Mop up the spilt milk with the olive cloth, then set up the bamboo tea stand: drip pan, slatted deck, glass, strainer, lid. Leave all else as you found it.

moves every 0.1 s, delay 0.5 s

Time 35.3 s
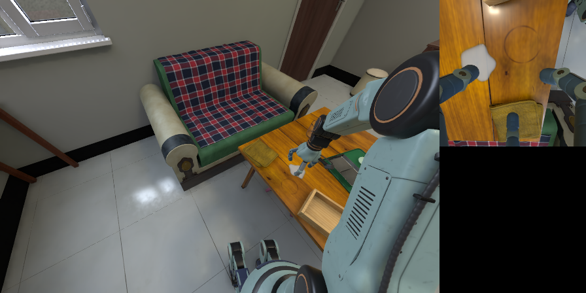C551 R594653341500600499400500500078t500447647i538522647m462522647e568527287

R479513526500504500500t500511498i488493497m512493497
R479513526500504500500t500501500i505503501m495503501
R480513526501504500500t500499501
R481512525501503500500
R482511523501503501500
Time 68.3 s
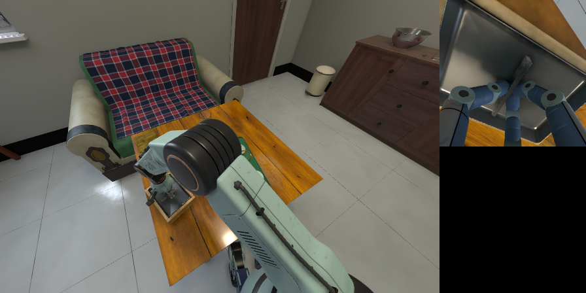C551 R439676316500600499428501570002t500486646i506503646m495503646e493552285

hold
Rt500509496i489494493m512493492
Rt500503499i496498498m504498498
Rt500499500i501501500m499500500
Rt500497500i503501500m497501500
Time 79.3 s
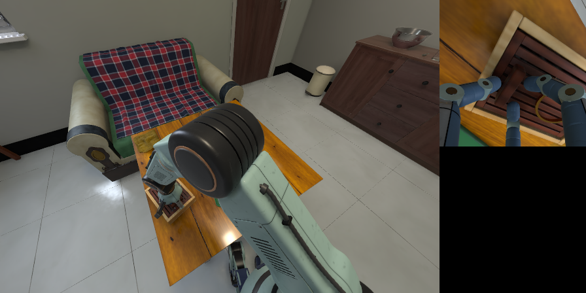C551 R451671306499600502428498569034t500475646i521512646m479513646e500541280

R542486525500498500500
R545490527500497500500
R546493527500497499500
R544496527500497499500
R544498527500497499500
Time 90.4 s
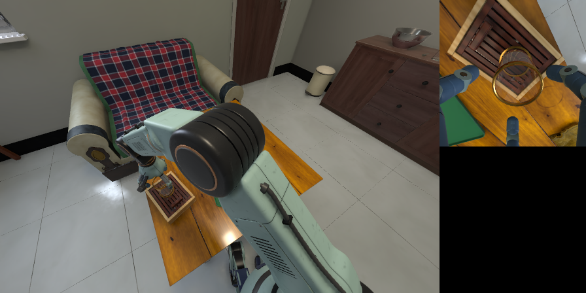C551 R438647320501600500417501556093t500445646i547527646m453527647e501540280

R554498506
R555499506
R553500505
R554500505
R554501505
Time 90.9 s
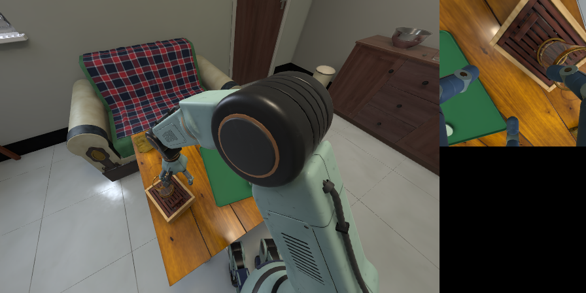C551 R462643323500600500417500556093t500445646i547527646m453527647e516529278

R553501505
R554503506501500500500
R554504505
R553506505
R552509506
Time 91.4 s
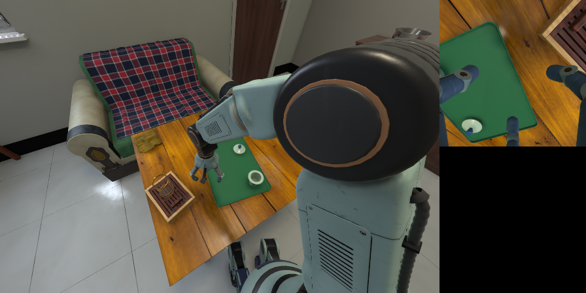C551 R492643325500600499417500556093t500445646i547527646m453527647e531521275

R552514505
R549518505
R542523504
R529526503
R518525502
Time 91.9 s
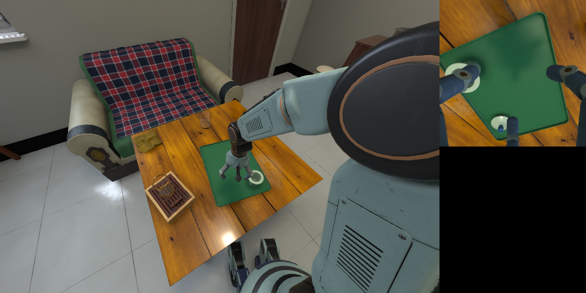C551 R520645328499600500417499556093t500445646i547527646m453527647e542517273

R508518501
R502510500
R500504500
hold
hold
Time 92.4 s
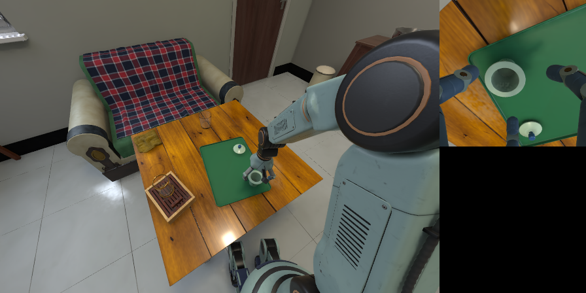C551 R544655330499600500417499556093t500445646i547527646m453527647e549521281

R500501503
R500503507500500499500
R501509510
R501515511499500499500
R500518507
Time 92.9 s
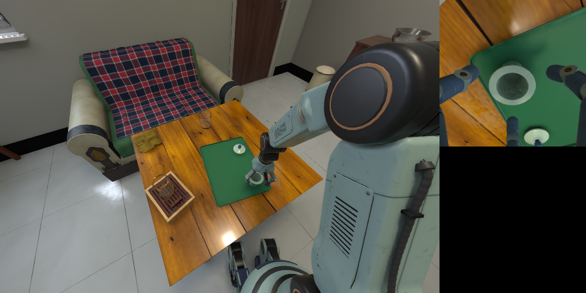C551 R546661331499600500417499556093t500445646i547527646m453527647e549524285

R500517503t500506500i495497500m504498500
R500512500
R500508500i495497500m504498500
R500504500t500505500i495497500m504498500
Rt500505500i495498500m504497500
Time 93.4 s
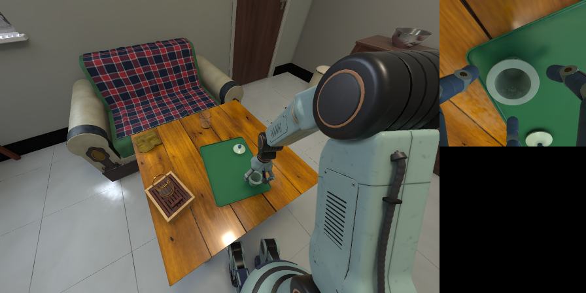C551 R547665335501600499417501556093t500445646i547527646m453527647e549527289

Rt500505500i495498500m504497500
Rt500505500i496498500m504498500
Rt500499500i501500500m501500500
Rt500503500i496497500m505498500
Rt500507499i491494499m509495499
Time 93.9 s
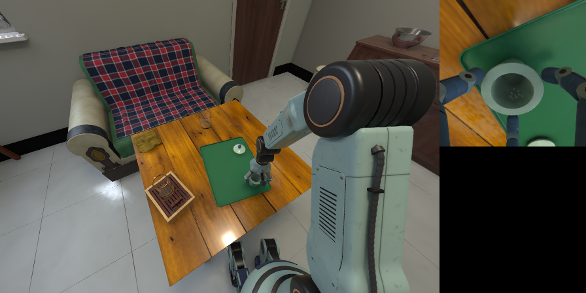C551 R547670335501600499417501556080t500453646i541523646m458524647e548531294

Rt500510499i487492498m512493498
Rm511493498
hold
R500499500t500509498
R500495500
R500489500
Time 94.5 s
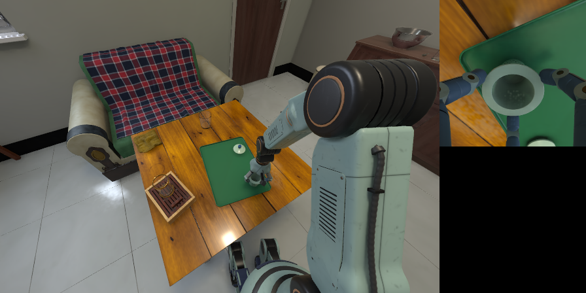C551 R547670335501600499417501556073t500456647i538522647m461523647e548531294

R499479499
R497469499
R492460499
R486454499
R476454498
R468458497
R461466496
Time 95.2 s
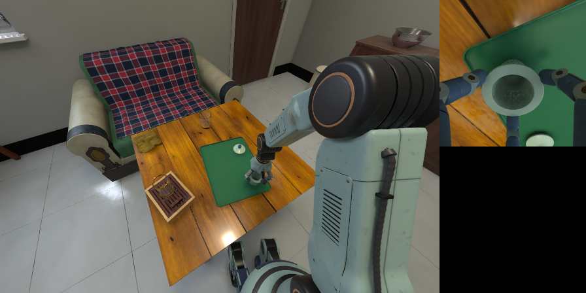C551 R546665335501600499417501556073t500456646i538522647m461523647e548528290

R456472496500500501500
R452479496
R450484495
R448488495
R447492495
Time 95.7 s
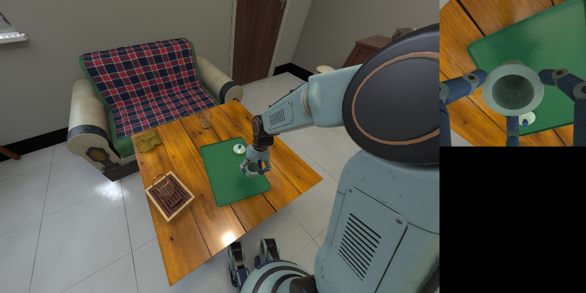C551 R536642334501600499417501556073t500456646i538522647m461523647e547517274

R448496495m511492498
R446497495
R447499495
R448500495
R447500495
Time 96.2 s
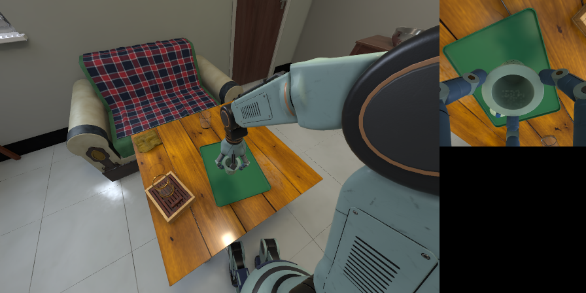C551 R510631331501600500417501556073t500456646i538522647m461523647e541516269

R448500495
R448500495
R447500495
R447500495
R450500495
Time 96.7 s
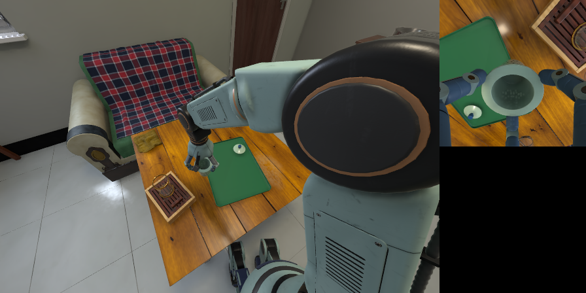C551 R481630329501600500417501556073t500456646i538522647m460522647e529520274

R456500495
R465500496
R476500498
R486500499
R493500499
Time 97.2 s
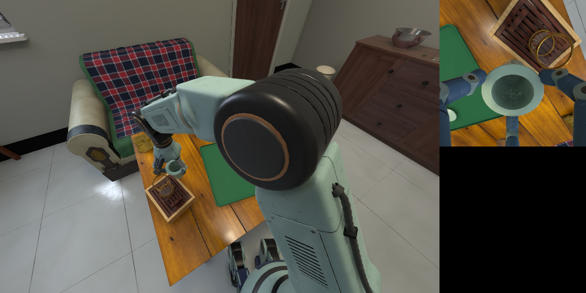C551 R452630326501600500417501556073t500456646i538522647m460522647e513529277

hold
hold
hold
R500502496
R500505491
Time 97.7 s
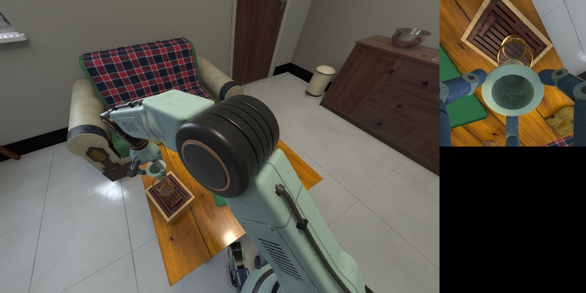C551 R436630324501600500417501556073t500456646i538522647m460522647e503537279

R500511490
R501517492
R501521495
R500522498
R499523500500501501500
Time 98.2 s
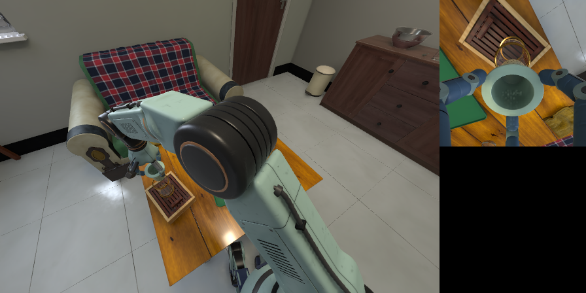C551 R435631323501600500417501556073t500456646i538522647m460522647e502537278

R500523500
R500521500500500500500
R500519500
R500514501
R500508501
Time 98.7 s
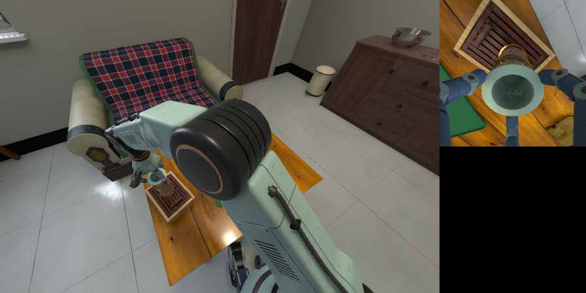C551 R435641320501600500417501556073t500456646i538522647m460522647e501538278

R500504500
hold
hold
Rt500505499i495496499m506496499
Rt500500501i500500501m500500501
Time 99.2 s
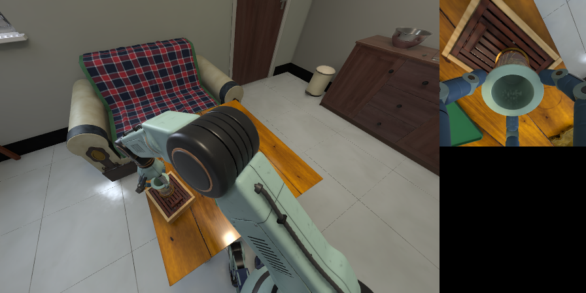C551 R435650320500600500417501556073t500456646i538522647m460522647e498543281

Rt500498500i502501500m498501500
Rt500496500i503502500m496502500
Rt500492499i508504499m493504499
Rt500493500i507504500
Rm497503500
Ri502501500
R500497500
R500492500
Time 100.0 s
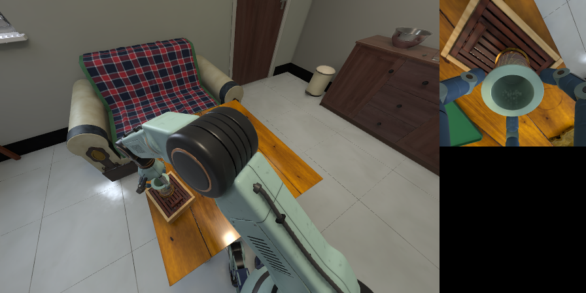C551 R435651320500600500417501556080t500452647i540524647m458524647e498543281

R502487501
R505485503
R513485509
R524488517
R534491524t500512500i490494500m510494500
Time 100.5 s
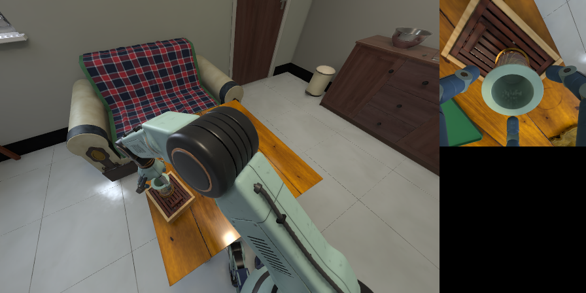C551 R435650320500600500417500556092t500446647i546527647m453527647e498543281

R541493529
R545495531t500512500i490494500m510494500
R545497531t500512500i490494500m510494500
R546497532t500512500i490494500m511494500
R546498532t500512500i490494500m511494500
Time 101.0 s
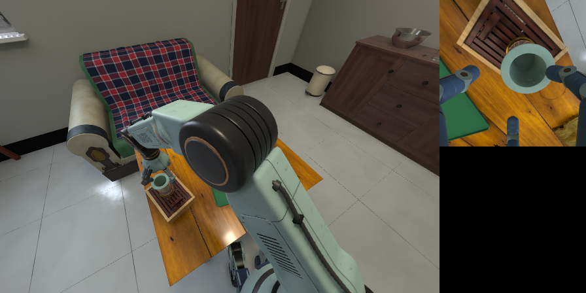C551 R443643326500600500417500556091t500446647i546527647m454527647e503538281

R545499532t500505500i490494500m509494500
R546500532t500505500i495497500m505497500
R546500532t500501500i499499500m501499500
R546501532t500506499i496497498m505497498
R545503532t500501500i499499500m501499500
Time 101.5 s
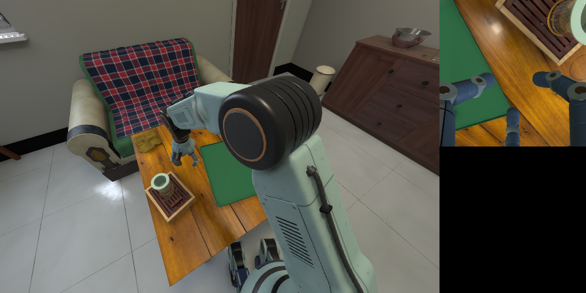C551 R467641342500600499417500556052t500467647i530518647m470517647e516534286

R544504532t500503499i495497499m505497499
R545507531501500500500t500499501i500500501m499500501
R546510531t500499500m499501500
R545514531
R543519531i501501500
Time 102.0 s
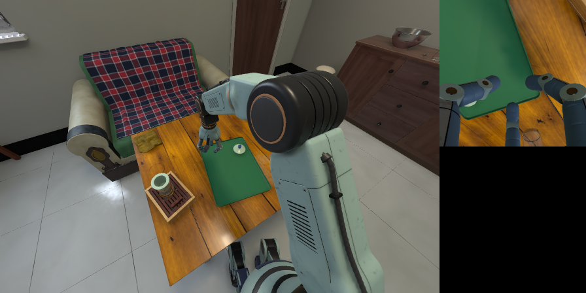C551 R492641360500600499417500556035t500475646i523513646m478513646e526535292

R538526528501500499500
R535534525
R527537519
R517537512
R508531506
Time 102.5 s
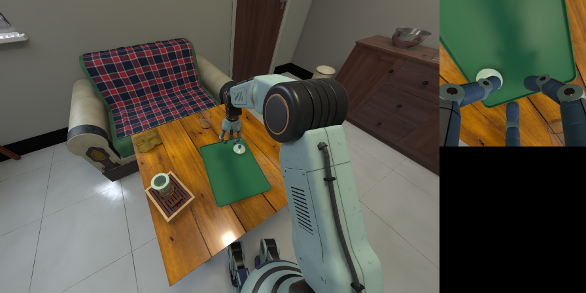C551 R516646377499600499417500556035t500474646i522512647m478513646e536541301

R503521502
R501510501
R500504500
hold
hold
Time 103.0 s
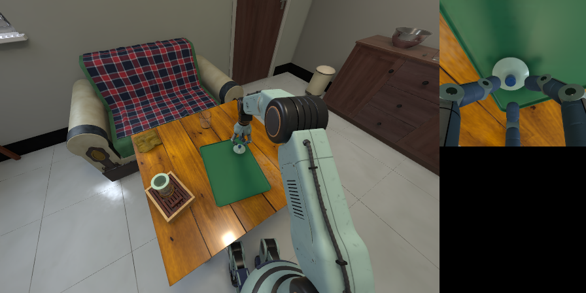C551 R531665387500600500417500556036t500474646i522513647m478513646e541556312

hold
R500501503
R500502506
R501508508499500500500
R501513508
R501515505
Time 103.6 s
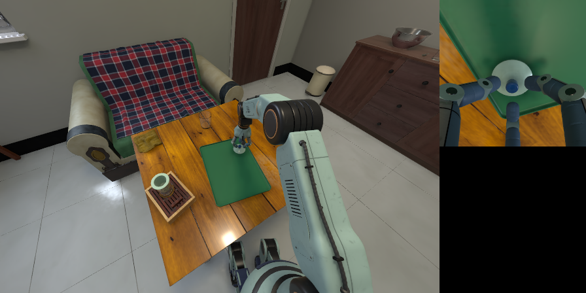C551 R531669387500600500417500556036t500474646i522513647m478513646e542559314

R500514502t500504500i496498500m504498500
R500511501
R500507500t500504500i496498500m504498500
R500504500t500504500i496497500m504498500
Rt500504500i496497500m504498500
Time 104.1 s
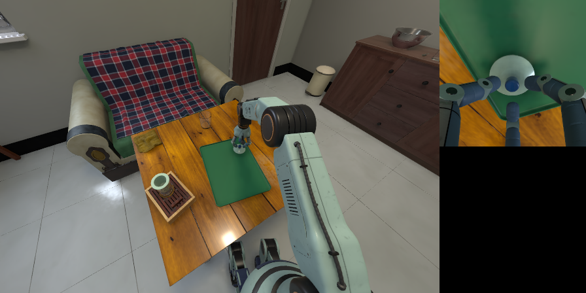C551 R532673391500600499417500556036t500474646i522513647m478513646e542565316

Rt500504500i496497500m504497500
Rt500504500i495498500m504497500
Rt500504500i495498500m504497500
Rt500502499i496498498m503498498
Rt500506497i491495495m509495495
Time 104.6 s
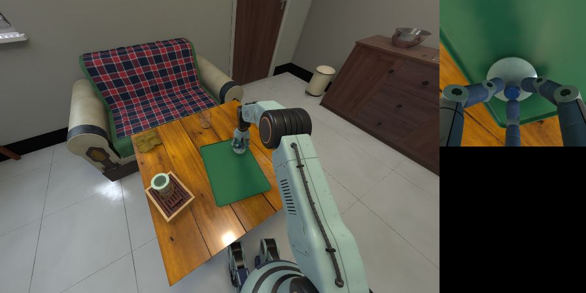C551 R532677391500600499417500556024t500480646i517510647m483510646e541568318

Rt500510494i486492491m514492491
Rt500511494i486492491m515492491
Rm514492492
R500499500i487492492
R500495500
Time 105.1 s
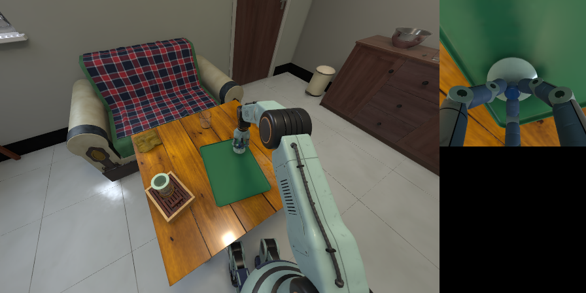C551 R532677391500600499417500556018t500483647i514508647m485508647e541568318

R500488500
R499478499
R498467498
R493457495
R487452491
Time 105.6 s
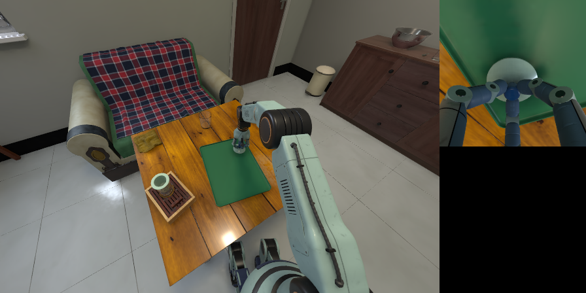C551 R532677391500600499417500556016t500484646i513507646m486508646e541568318

R478453485
R471458480
R466466477
R462471474
R459478471
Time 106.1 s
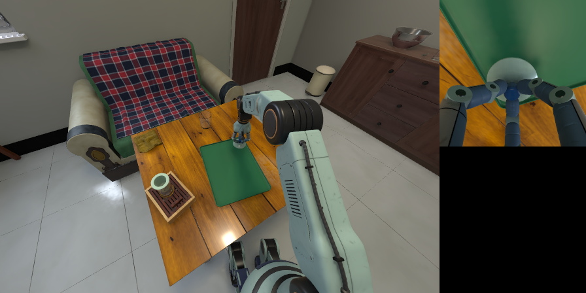C551 R530660389500600500417500556016t500483646i513507646m486508646e541559314

R456483470
R455488470
R455492470
R454495468
R455498469
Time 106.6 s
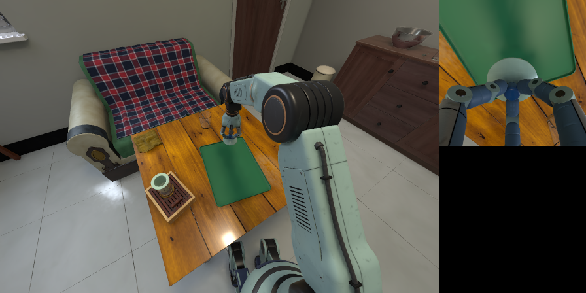C551 R512640378500600500417500556016t500483646i513507646m486508646e535543303

R454499469
R454500469
R455500469
R455500469
R454500469
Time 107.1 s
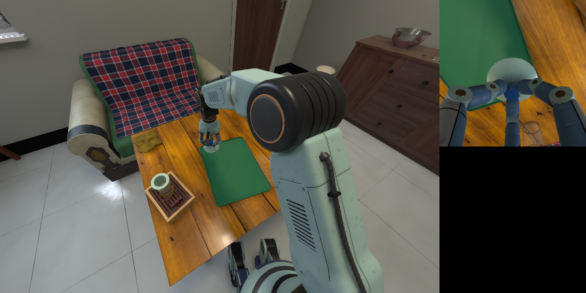C551 R488635361501600500417501556016t500484646i513507646m486508646e527535293

R455499469
R455500469
R456500470
R461500474
R468500478
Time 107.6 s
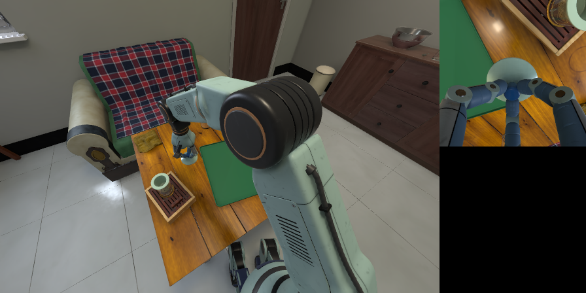C551 R463635344501600500417501556016t500484646i513507646m486508646e516534287

R479500485
R487500491500500501500
hold
R498499499
R500500500i488492493
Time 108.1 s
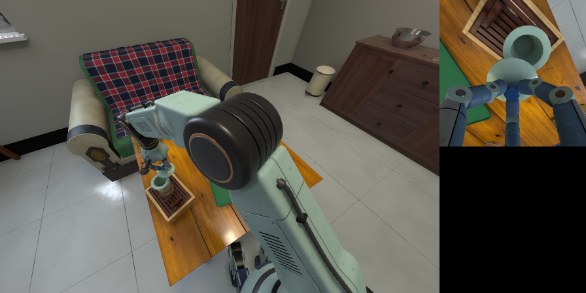C551 R440635328501600500417501556016t500484646i513507646m486508646e505538281

R500500500
hold
R500501496499500500500
R500504493498500500500
R500509491498500500500
R500514492498500499500
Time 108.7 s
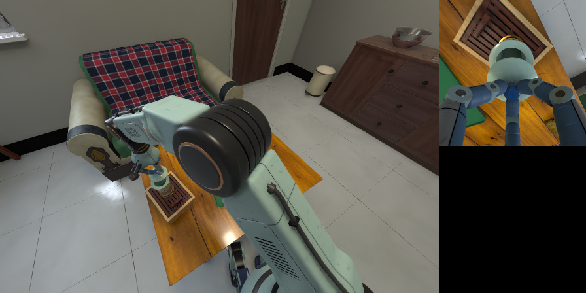C551 R435635325500600500417500556016t500483646i513507646m486508646e501539280

R500515495
R500513498
R500510500
R501507500
hold
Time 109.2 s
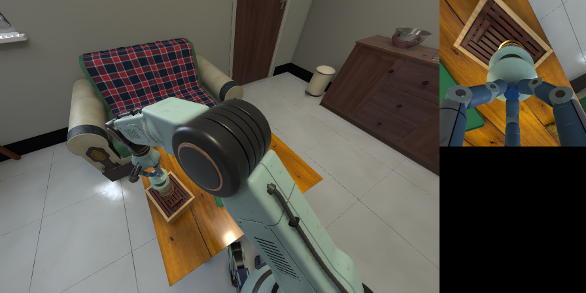C551 R435637322500600498417501556016t500483646i513507646m486508646e501539279

R500501500
hold
hold
Rt500508497i491494495m510495495
Rt500503499i497498499m504498499
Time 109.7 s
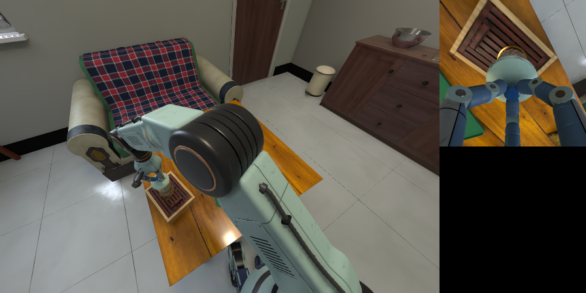C551 R435643321501600497417502556015t500483646i513507646m486508646e499541280

Rt500499500i501501500m499500500
Rt500497500i503502500m497502500
Rt500495500i504502500m496503500
Rt500491500i509506500m492505500
Rt500494500i507505500
R500500500
R500499500
R500495500m500500501
R500489500t500493501i506504501m494503501
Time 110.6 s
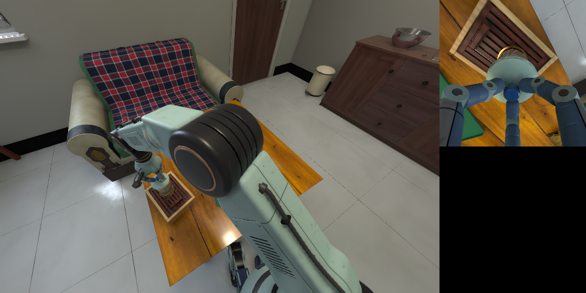C551 R435644321501600497417503556024t500479646i517509646m483510646e499541280

R500480500t500481500i516509500m484509500
R502470499t500470500i525515500m474515500
R507461496t500465500i531518500m469518500
R512457492t500463500i533519500m467519500
R515463489t500477500i524514499m476514499
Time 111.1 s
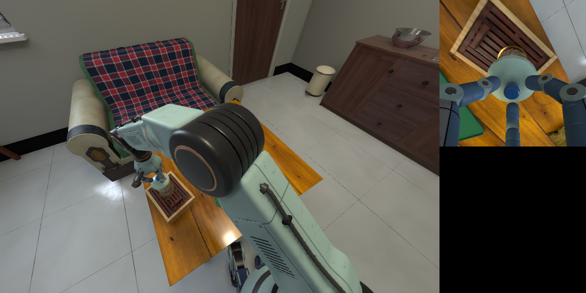C551 R435642321501600497417502556037t500474646i523513646m477513646e500541280

R516471488t500489500
R513481491t500494499i505503499
R508489495
R503495498t500498499
hold
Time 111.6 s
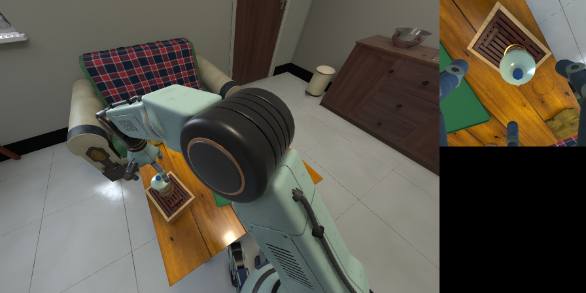C551 R438624318500600497417502556130t500426648i563536648m437536648e506533276

Rt500501500
hold
hold
hold
hold
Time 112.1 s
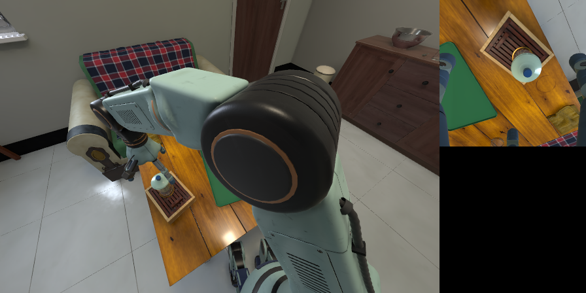C551 R443616315501600497417502556142t500417646i571541646m429541647e512527272

hold
hold
hold
hold
hold
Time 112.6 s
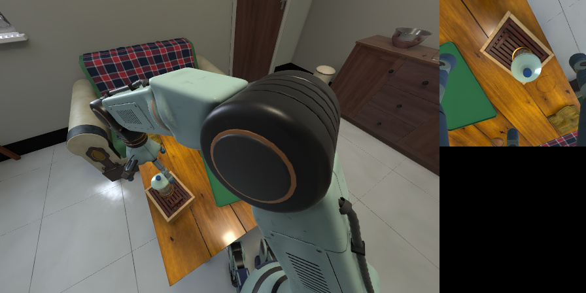C551 R443616315501600497417502556142t500418646i571541646m429541647e512527272

hold
hold
hold
hold
hold
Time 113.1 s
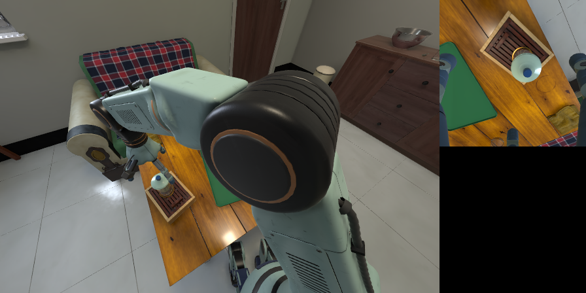C551 R443616315501600497417502556142t500418646i571541646m429541647e512527272

done
